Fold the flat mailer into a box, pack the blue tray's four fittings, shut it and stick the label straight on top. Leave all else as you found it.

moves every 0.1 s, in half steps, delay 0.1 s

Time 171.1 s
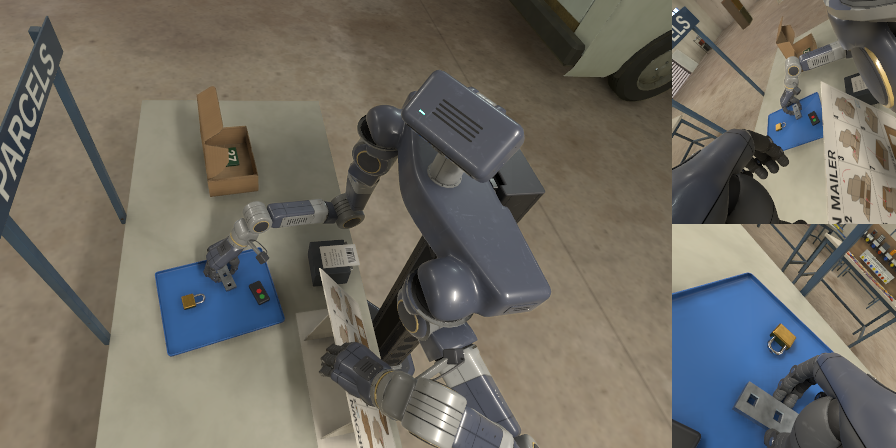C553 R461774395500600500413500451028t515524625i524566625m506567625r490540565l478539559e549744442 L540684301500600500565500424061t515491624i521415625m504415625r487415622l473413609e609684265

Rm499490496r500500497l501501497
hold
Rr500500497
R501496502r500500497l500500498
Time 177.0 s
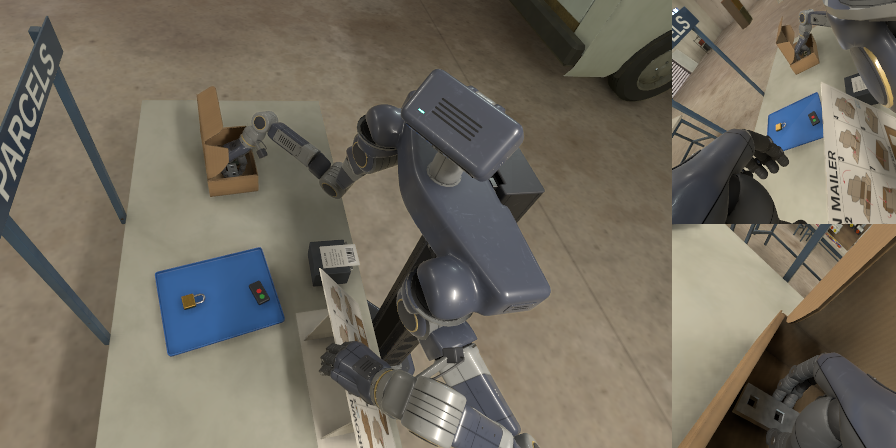C553 R453772494500600500404500472026t513525624i524566625m507567625r490543556l478542551e541736465 L540684301500600500565500424061t515491624i521415625m504415625r487415622l473413609e610684266

R502512499t503517496i499492498m499492498
Rt501506499i500497499m500497499
Rt499499500i500501500m500501500
Rt499498500i500502500m500502500
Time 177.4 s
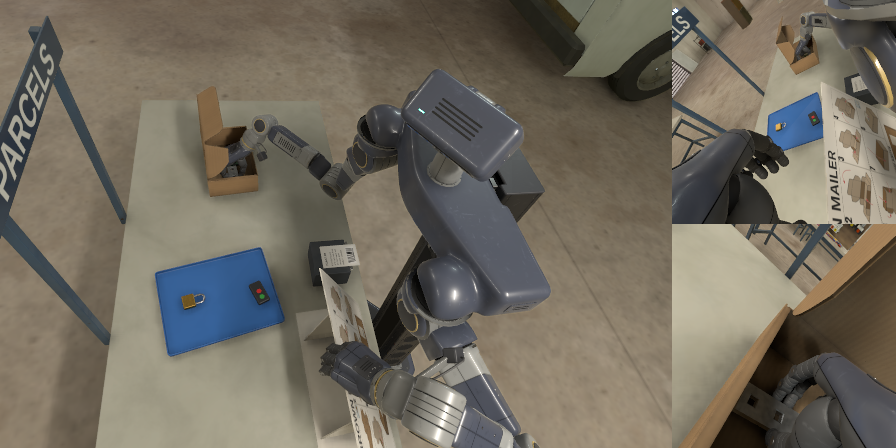C553 R453774494500600500404500472028t514524625i524566625m506567626r490543556l478542551e541736465 L540684301500600500565500424061t515491624i521415625m504415625r487415622l473413609e610684266

Rt499497500i500503500m500504500
Rt500497500i500504500m500504500
Rt501495500i500507500m500506500r500499502l500498504
Rt501497500r500498506l500499503
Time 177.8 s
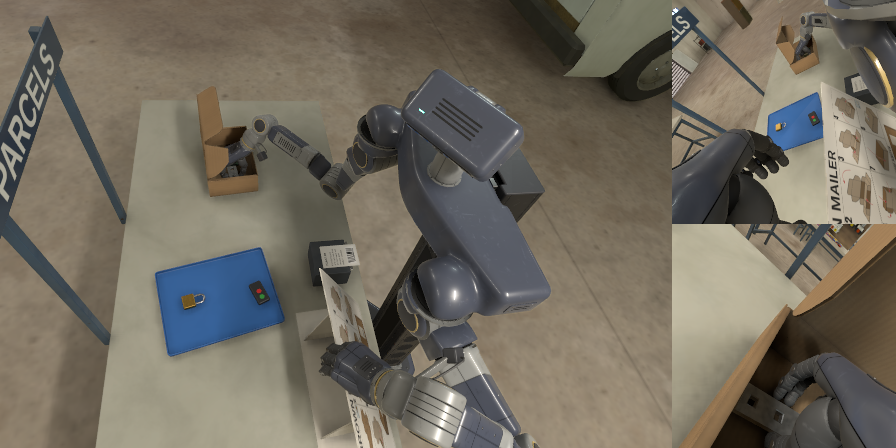C553 R453774494500600500404500472035t513521625i524570625m506571626r490543556l478542551e541736465 L540684301500600500565500424061t515491624i521415625m504415625r487415622l473413609e610684266

Rt501499500r500499504l501498506
Ri499501500r500499503
Rr500500502l500500503
Rt501500500l500500502
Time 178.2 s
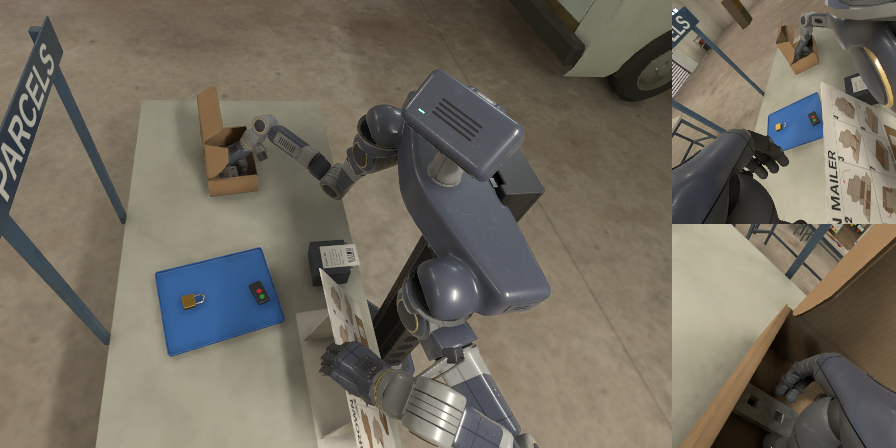C553 R453774494500600500404500472041t514519625i524575625m506575626r490541562l479540557e541736465 L540684301500600500565500424061t515491624i521415625m504415625r487415622l473413609e610684266

Rr500500502l500500502
R501496502r500500502
R501492502r500500502
R502484499r500500502l501500501
R502478499
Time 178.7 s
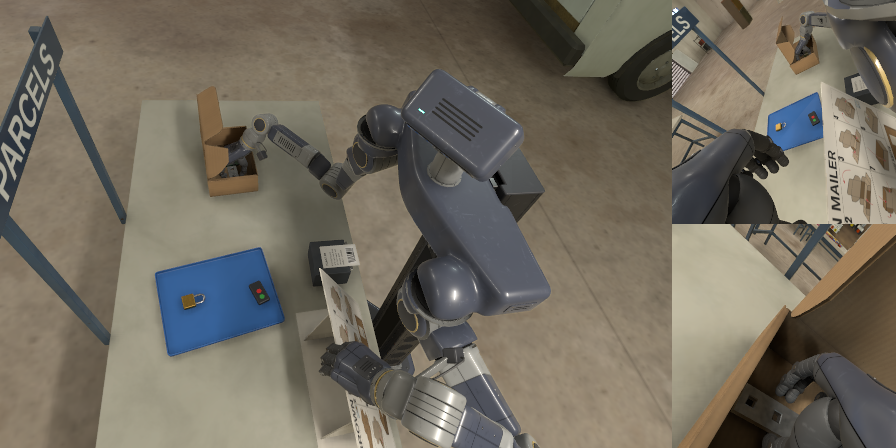C553 R453773494500600500404500472041t515519625i523575625m506575626r490541564l478539559e541736465 L540684301500600500565500424061t515491624i521415625m504415625r487415622l473413609e610684266

R503484501
R503494501r500499501
hold
hold
R504478502
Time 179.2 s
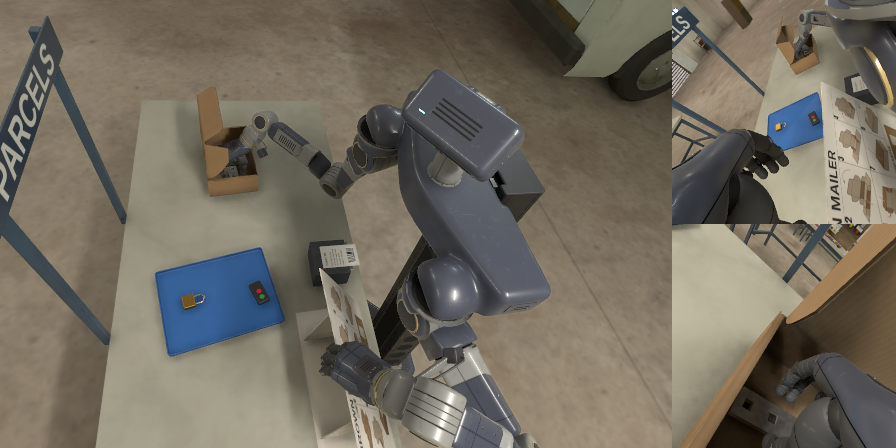C553 R453770494500600500404500472041t515519625i523575625m506575626r490540566l479539559e541736465 L540684301500600500565500424061t515491624i521415625m504415625r487415622l473413609e610684266

R508454502
R517430501500504500500e504494517
R531420496499506498500t500497500i500504500m500503500
R552426485498512497500t500493500i500507500m500507500
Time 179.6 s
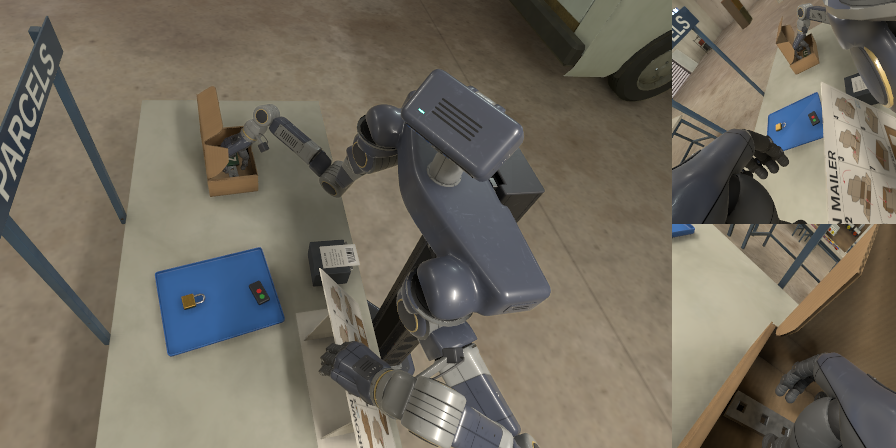C553 R455762494500600500404500473041t515519625i523575625m506575626r490540566l479539559e541735467 L540684301500600500565500424061t515491624i521415625m504415625r487415622l473413609e610684266

R567438471496520498500
R574450457497526495500
R572460442497532492500
R558472424497534492500
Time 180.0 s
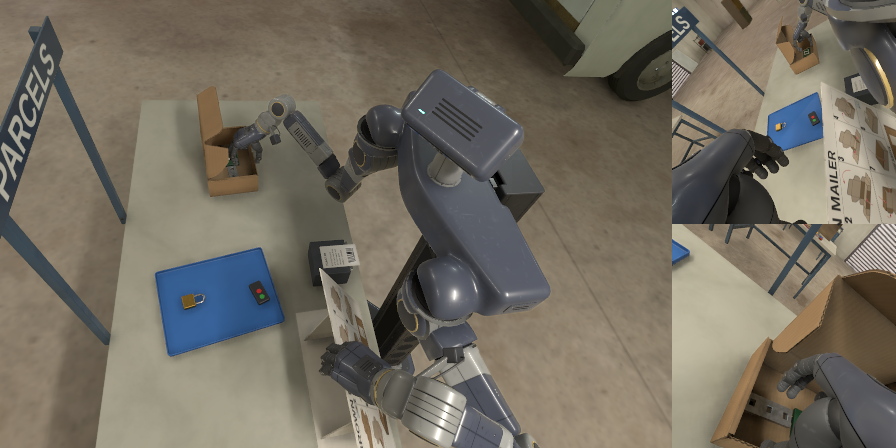C553 R468748488502600499401501486054t515512625i523581625m506582626r490540566l479539559e546738462 L540684301500600500565500424061t515491624i521415625m504415625r487415622l473413609e609684265

R539480410497534492500
R517490401499534491500
R499500396502534492500
R483506397503532493500
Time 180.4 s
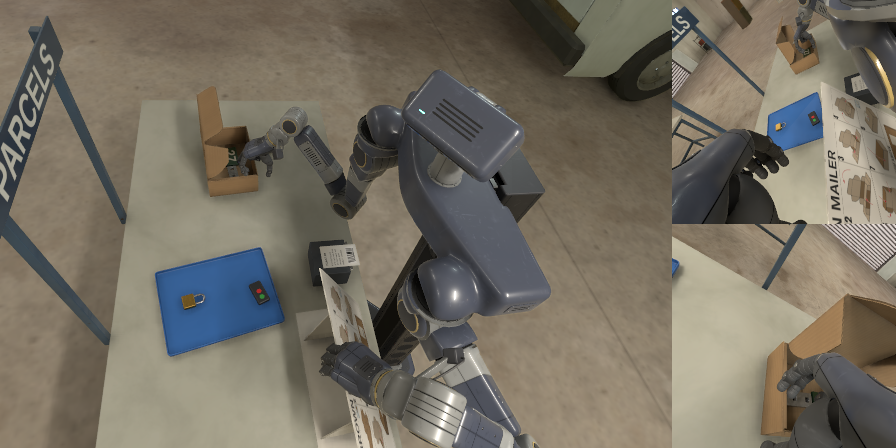C553 R476743469506600497401507512055t515512625i523582625m506582626r490540566l479539559e550743450 L540684301500600500565500424061t515491624i521415625m504415625r487415622l473413609e609684265

R474510398501530494500
R466514400501528494500
R461518404502528496500e455490519
R460518405502528499500
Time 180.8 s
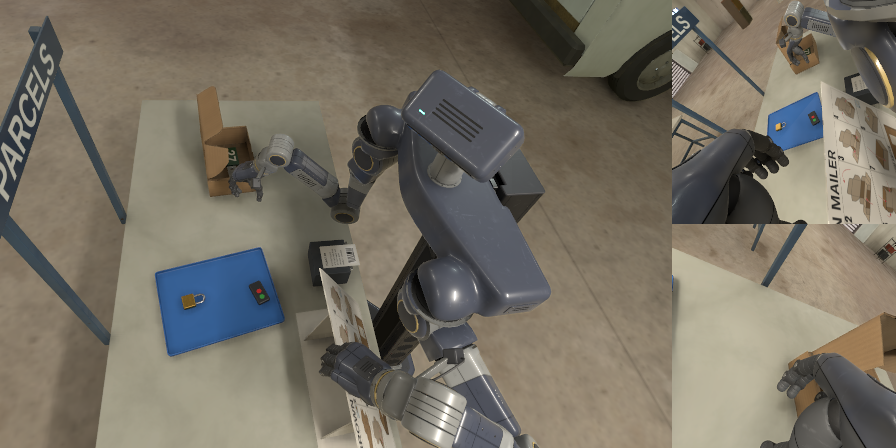C553 R471745447510599497407511534055t515512625i523582625m506582626r490540566l479539559e547743447 L540684301500600500565500424061t515491624i521415625m504415625r487415622l473413609e609684265

R458518406502526499500
R455518405502526499500
R455518405501528502500
R457518404501528502500
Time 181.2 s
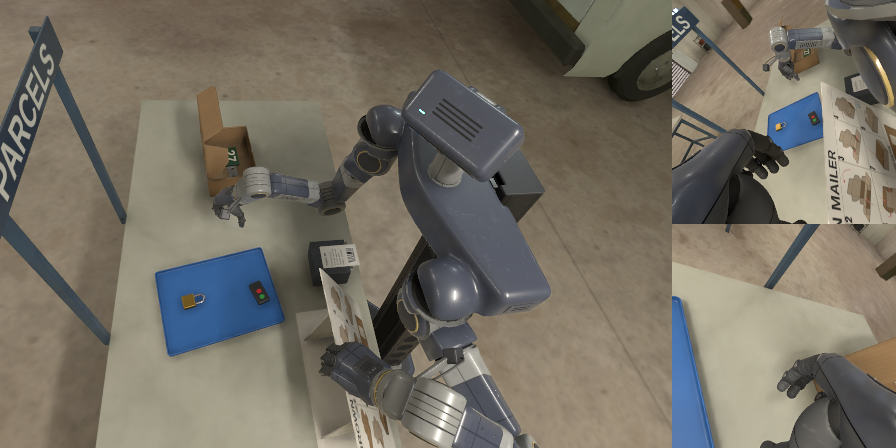C553 R461749426511599498416511553055t515512625i523582625m506582626r490540566l479539559e532739449 L540684301500600500565500424061t515491624i521415625m504415625r487415622l473413609e609684266

R457518404501528502500
R457516404502530503500
R458514403503530505500
R461512404502532506500e437454424
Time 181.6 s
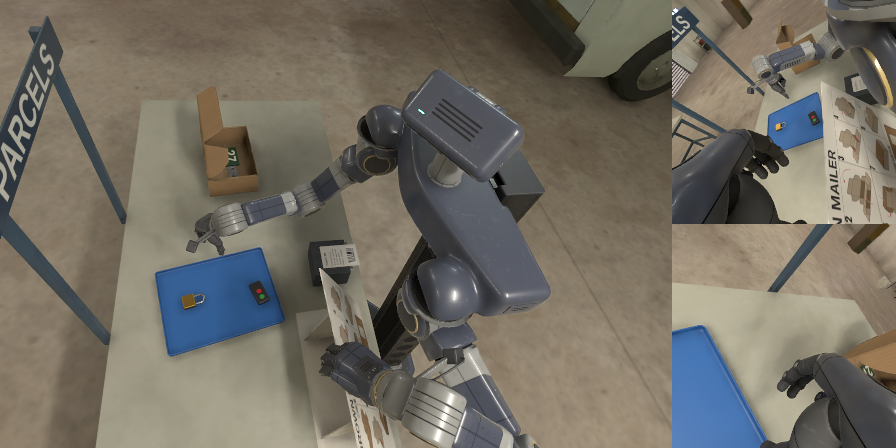C553 R451753405510600498429508570055t515512625i523582625m506582626r490540566l479539559e515732439 L540684301500600500565500424061t515491624i521415625m504415625r487415622l473413609e610684266

R464510404503532508500
R468510406503532508500
R474512412501532509500
R483522433503526508500
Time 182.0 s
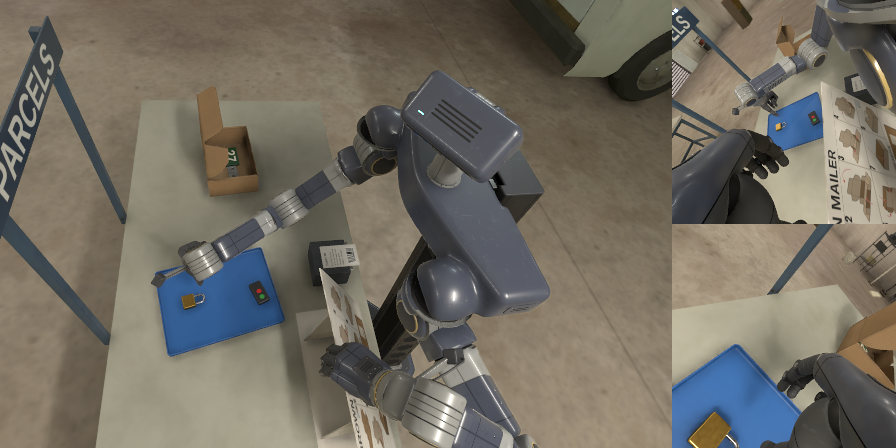C553 R442756383504600499447503585055t515512625i523582625m506582626r490540566l479539559e503721420 L540684301500600500565500424061t515491624i521415625m504415625r487415622l473413609e610684266

R491530456502518506500
R497532481499510503500
R501528497
R501518504
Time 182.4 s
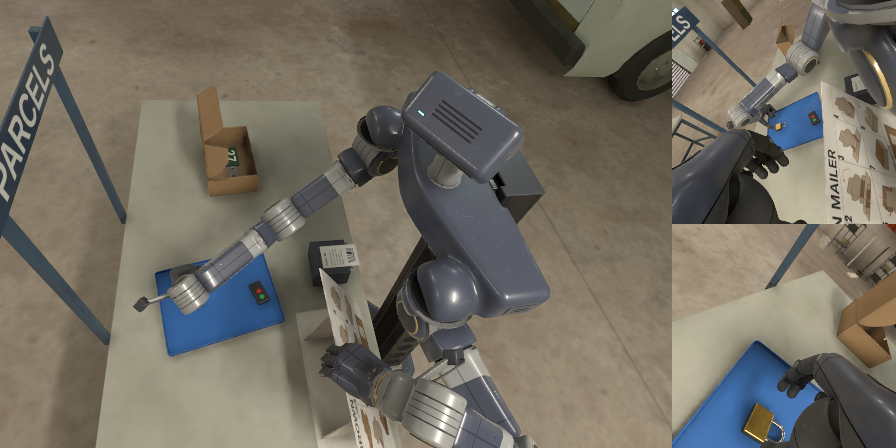C553 R439762372500600500461500592055t515512625i523582625m506582626r490540566l479539559e501713406 L540684300500600500565500424061t515491624i521415625m504415625r487415622l473413609e610684266

hold
hold
hold
hold
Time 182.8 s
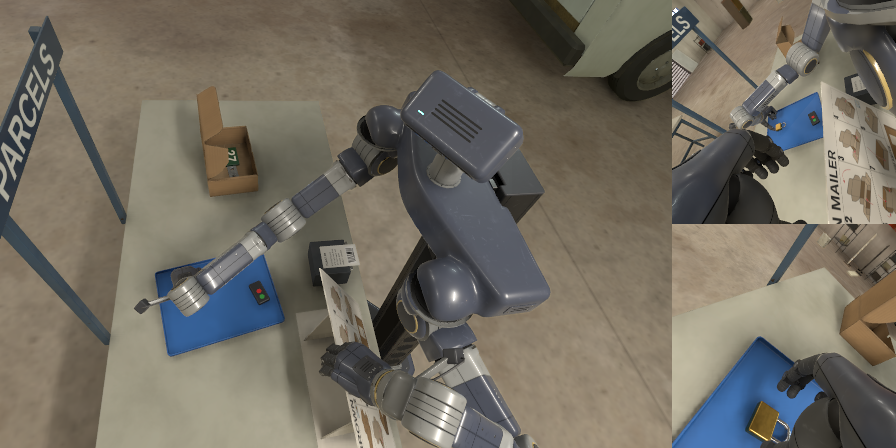C553 R439764372500600500461500592055t515512625i523582625m506582626r490540566l479539559e502714406 L540684301500600500565500424061t515491624i521415625m504415625r487415622l473413609e610684266

hold
R501498504
hold
hold
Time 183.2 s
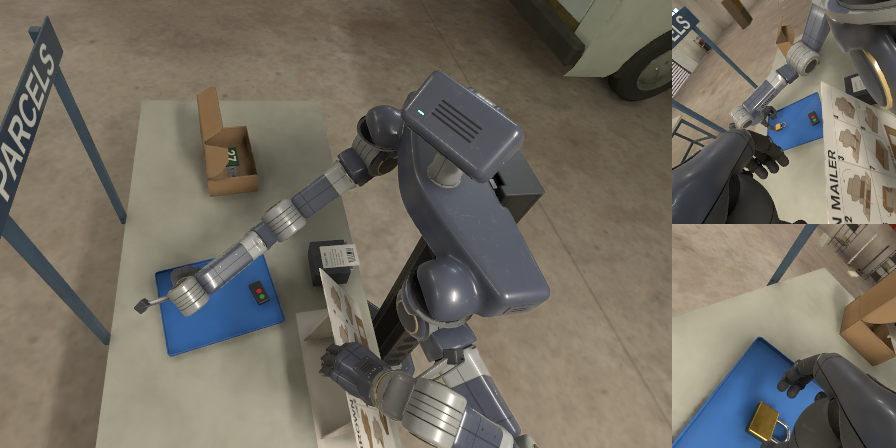C553 R439764372500600500461500592055t515512625i523582625m506582626r490540566l479539559e502714406 L540684301500600500565500424061t515491624i521415625m504415625r487415622l473413609e610684266

hold
R502510503
R502520503
R504528502500502500500
R504530502
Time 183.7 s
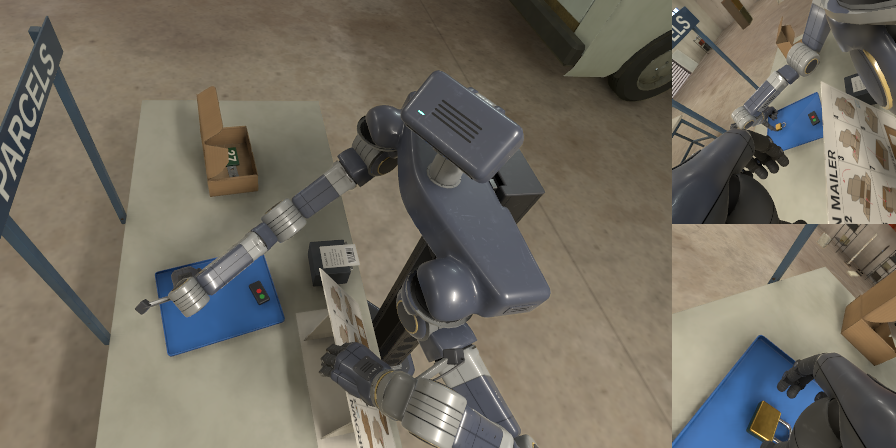C553 R439767373500600500461500592055t515512625i523582625m506582626r490540566l479539559e502714406 L540684301500600500565500424061t515491624i521415625m504415625r487415622l473413609e610684266

R501528502
R501522502
R501514502
R502510503
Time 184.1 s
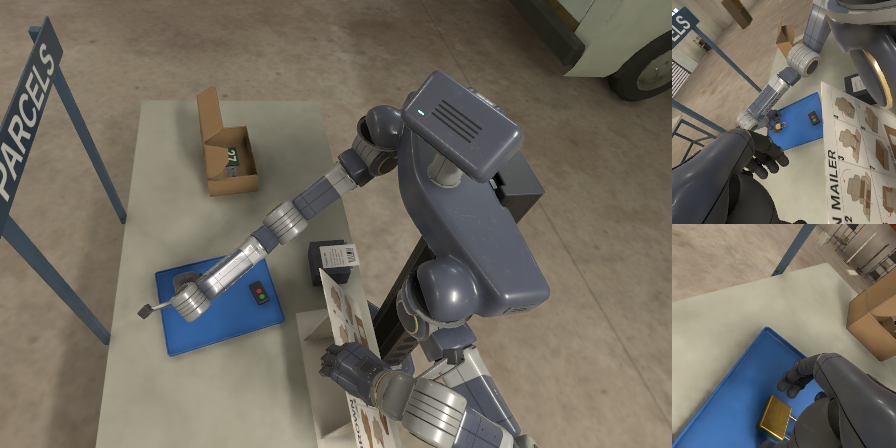C553 R439773373501600500461500592055t515512625i523582625m506582626r490540566l479539559e503714405 L540684301500600500565500424061t515491624i521415625m504415625r487415622l473413609e610684266

hold
hold
Rt500506500i500496500m500496500
Rt500507500i500495500m500495500
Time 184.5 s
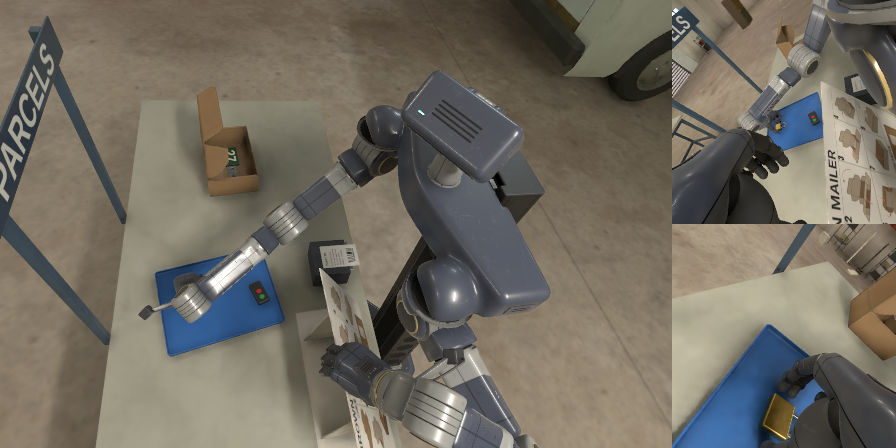C553 R439774373500600500461500592055t515512625i523582625m506582625r490540566l479539559e503714405 L540684301500600500565500424061t515491624i521415625m504415625r487415622l473413609e610684266

Rm500495500
R501500502t500505500i500495500m500495500
Rt500504500i500495500m500495500
Rt500504500i500495500m500495500
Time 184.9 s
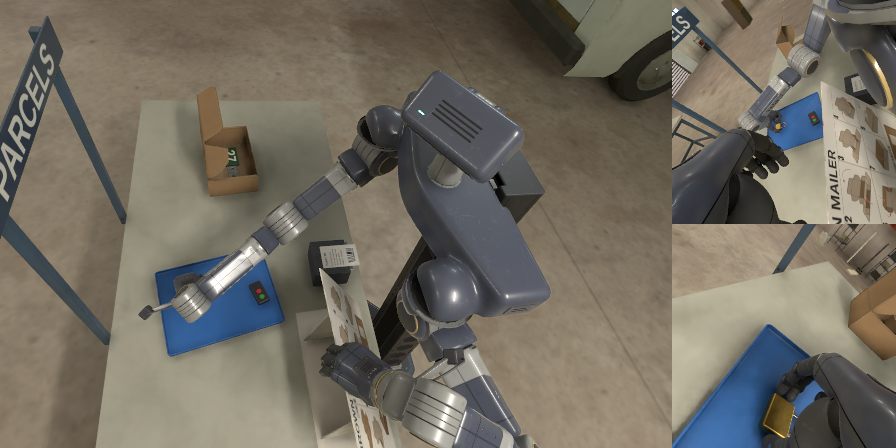C553 R439774373500600500461500592043t515518625i523575625m506576625r490540566l479539559e503714405 L540684301500600500565500424061t515491624i521415625m504415625r487415622l473413609e610684266

Rt500505500i500495500m500495500
Rt500506500i500495500m500495500
Rt501505499i500498500m500498500
Rt501513497i500495499m500495498r500500498l500500498
Rt502521495i499492498m500492497r500500497
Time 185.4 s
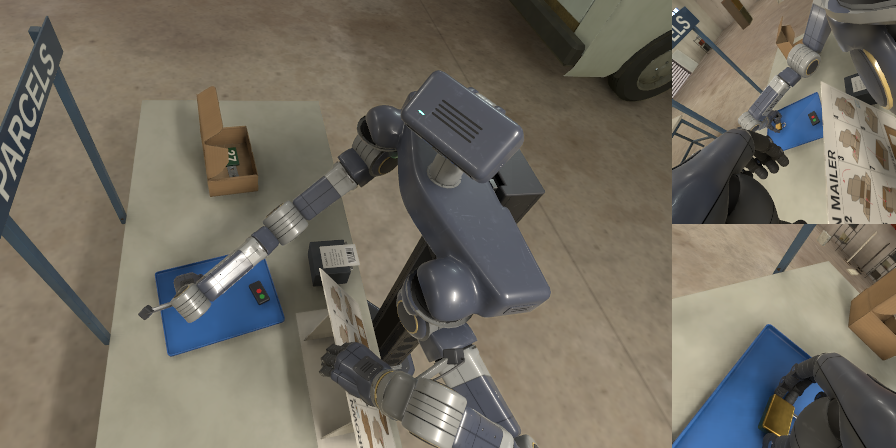C553 R439774373500600500461500592037t515519625i524571626m506571626r490540566l479539559e503714405 L540684301500600500565500424061t515491624i521415625m504415625r487415622l473413609e610684266

Rt502523494i499490497m499490496l501500497
Rt502524494i499488497m499489496r500500497
Rt502523494r500500497l501500498
Rl500500498
Rr500500497l500500498
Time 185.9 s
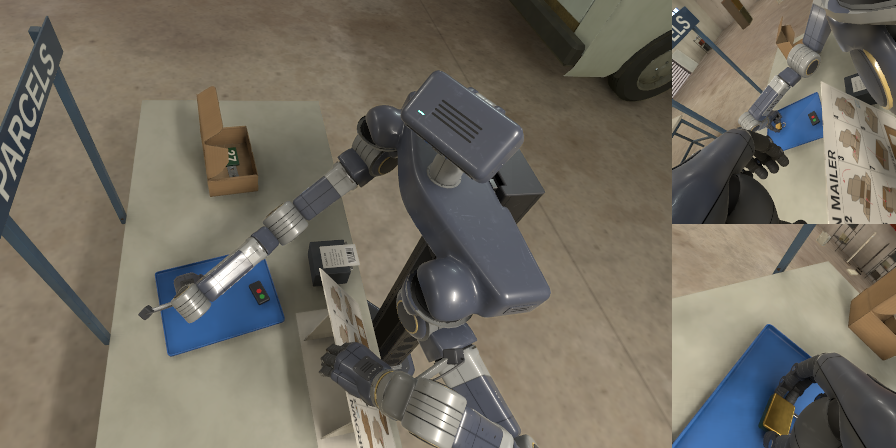C553 R439774373500600500461500592035t515521624i524571625m506571625r490540562l479540556e503714405 L540684301500600500565500424061t515491624i521415625m504415625r487415622l473413609e610684266

hold
R501492502r500501497l500501498
R502482503
R501470502
R501464502m500489497r500501498l500501498
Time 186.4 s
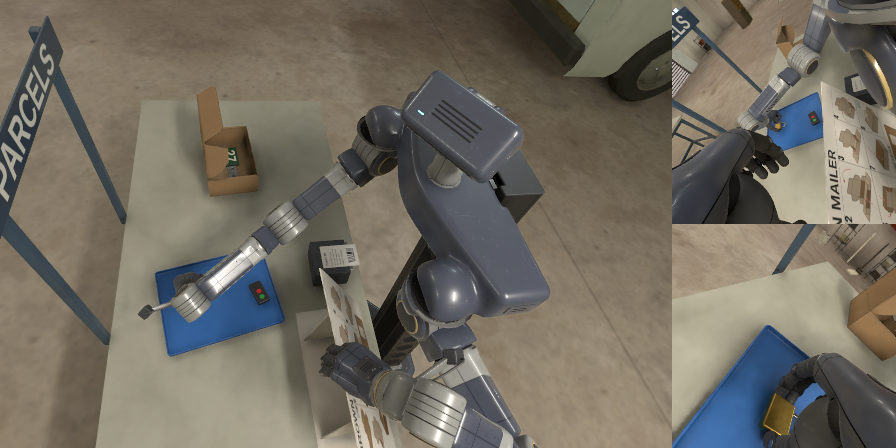C553 R439773373501600500461500592035t515521624i524571625m506571625r490540558l479540553e503714405 L540684301500600500565500424061t515491624i521415625m504415625r487415622l473413609e610684266

R501474502
R502488503
Rt501523494r499501499
hold
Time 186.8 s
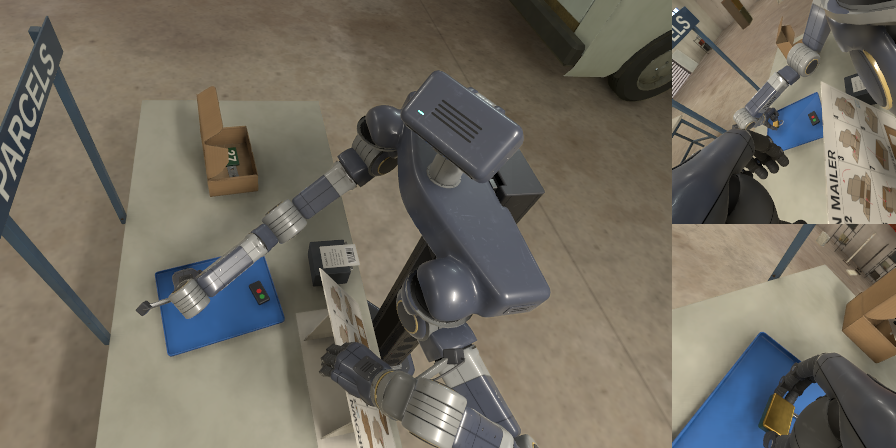C553 R439768373500600500461500592035t515521624i524571625m507571625r490541556l478541551e502714406 L540684301500600500565500424061t515491624i521415625m504415625r487415622l473413609e610684266

R502496503
R503482505
R504468514500496500500
R508460538499490498500
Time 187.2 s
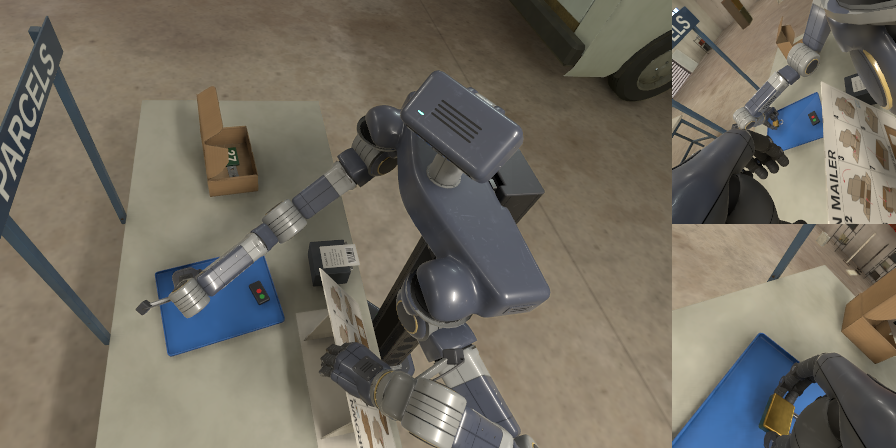C553 R439767373500600500461500592035t514521624i524571625m507571625r490542556l478541551e502715406 L540684301500600500565500424061t515491624i521415625m504415625r487415622l473413609e610684266

R513460563499484498500e503536574
R519470585496478498500
R527480597497474495500
R532482601497472495500
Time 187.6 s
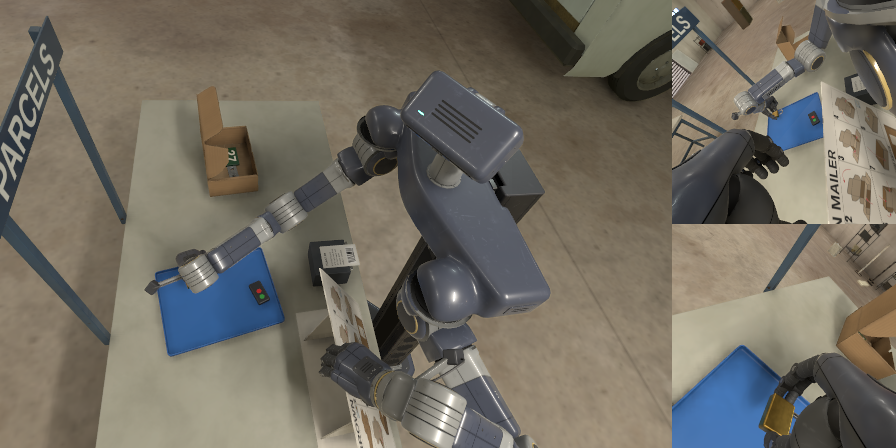C553 R442759385502600499451502587035t514521624i524571625m507571625r490542556l478541551e504722421 L540684301500600500565500424061t515491624i521415625m504415625r487415622l473413609e610684266

R534480600498472497500
R535482599498474497500
R537482598499476496500
R539482596499476496500t503523494r500501500e562526555
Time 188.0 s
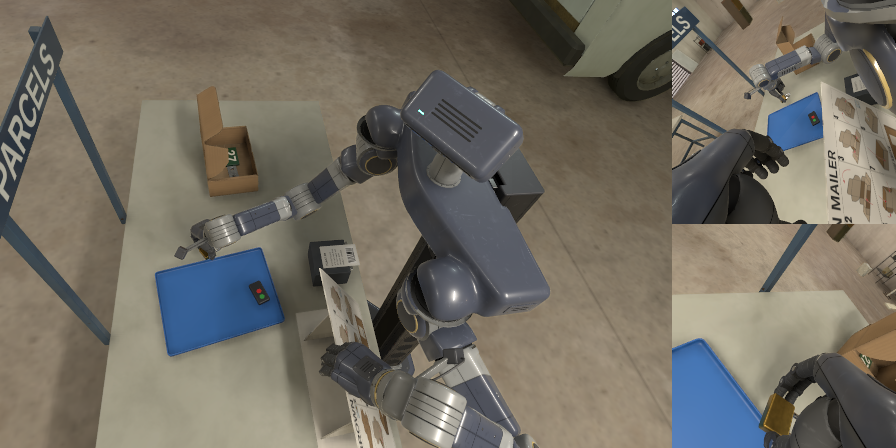C553 R449755407505600497434506575034t514521624i524571625m507571625r490542556l478541551e515733439 L540684301500600500565500424061t515491624i521415625m504415625r487415622l473413609e610684266

R539482596499478496500e567524547
R542482597499478496500e569524534
R542482597499476496500
R542482597501476497500
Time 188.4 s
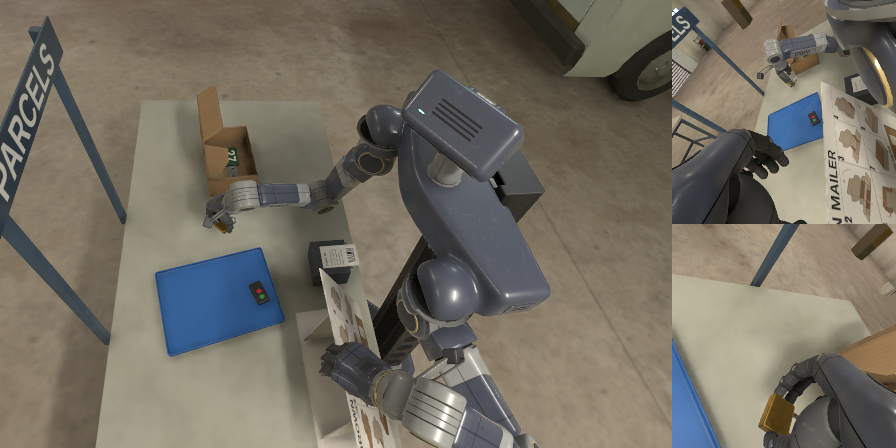C553 R458752427509600497423509563034t515521624i524571625m507571625r490542556l478541551e531739449 L540684301500600500565500424061t515491624i521415625m504415625r487415622l473413609e610684266

R540482598501478497500
R538484599501478497500
R535484599502476499500
R532486601502476499500
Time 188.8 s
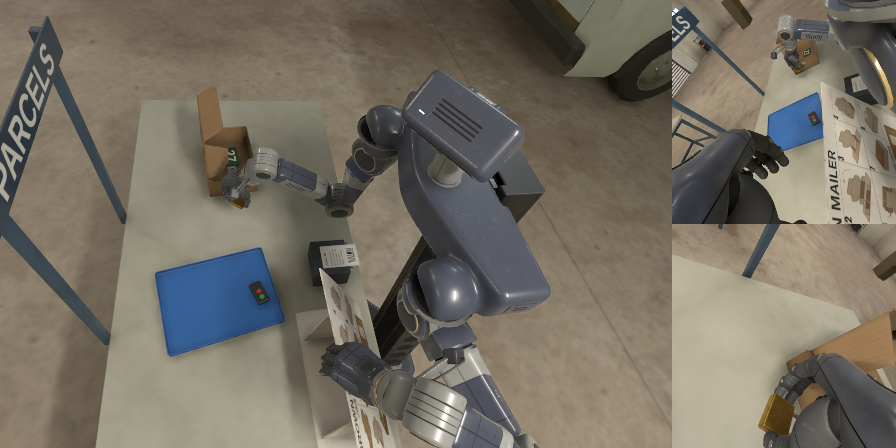C553 R466748448511599498413510548034t515521624i524571625m507571625r490543556l478541551e544742449 L540684301500600500565500424061t515491624i521415625m504415625r487415622l473413609e610684266

R526488602502474499500
R520490604503472501500e509494528
R511492605501472502500
R499494605499472503500
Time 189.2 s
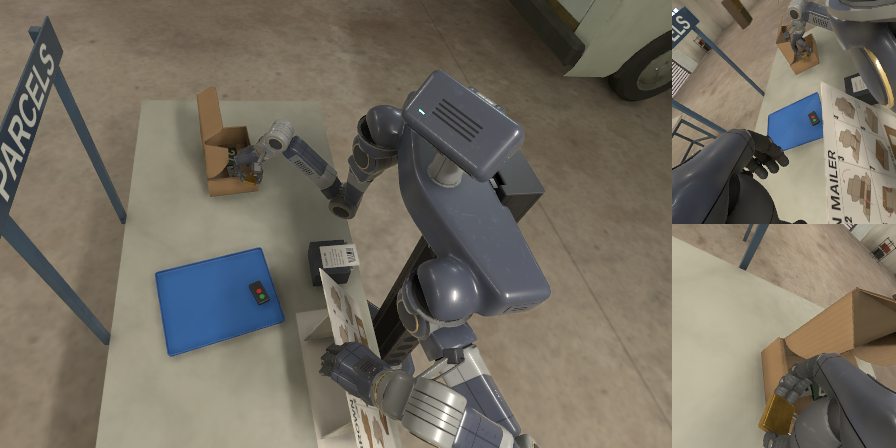C553 R472746470511599502405510531034t515521624i524571625m507571625r490543556l478541551e548742452 L540684301500600500565500424061t515491624i521415625m504415625r487415622l473413609e609684265

R488498603499470503500
R476502599501468504500
R464504595499466506500
R451508589497468507500
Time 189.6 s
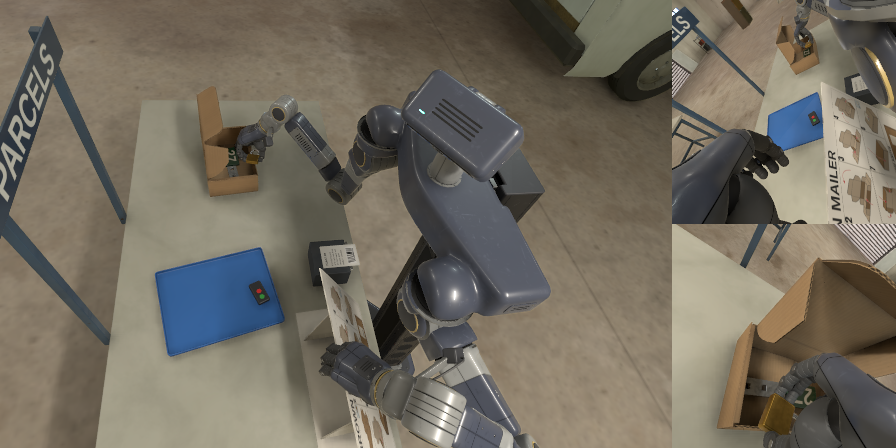C553 R469746493509600503401508509034t515521624i524571625m507571625r490543556l478541551e546738464 L540684301500600500565500424061t515491624i521415625m504415625r487415622l473413609e609684265

R442512583495468508500
R435514573495468508500
R434514564498472508500e456442557
R443512549500478507500
